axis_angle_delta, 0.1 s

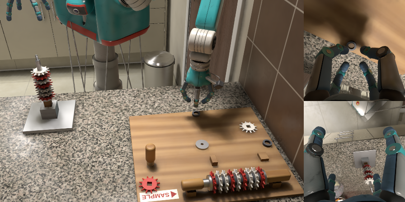R 348 60 1178, 0 0 -100, 0 100 0, 126, tips 0 -73 123, 72 0 123, 0 72 123, -72 0 123. L 100 628 960, -1 0 -100, 82 58 -1, 35, tips 0 24 123, 24 0 123, 0 -24 123, -24 0 123. Base. Camera 801 1115 1568, -57 -57 -59, -70 71 0

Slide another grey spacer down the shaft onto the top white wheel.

right position: 0.1 0.0 0.0
left position: -0.8 -0.3 -2.4; rotation: -0.23 0.97 0.03 0.2; gripper: 3.5; thumb: 0.0 0.0 0.0; index: 0.0 0.0 0.0; middle: 0.0 0.0 0.0; ring: 0.0 0.0 0.0
base: 0.0 0.0 0.0
